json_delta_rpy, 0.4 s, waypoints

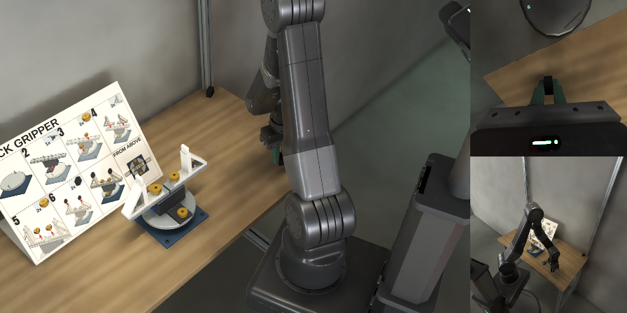R 263 -301 66, 0 -1 -100, 60 80 -1, 16. Base. Camera -84 702 1131, 31 -63 -71, -90 -44 0

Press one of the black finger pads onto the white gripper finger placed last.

{"arm": {"position": {"x": 73.3, "y": 86.5, "z": 91.9}, "rotation": {"roll": 0.4, "pitch": -0.5, "yaw": 7.7}, "grip": 0.00}, "base": {"forward": -0.2, "left": 0.0, "turn_left": 0.0}}
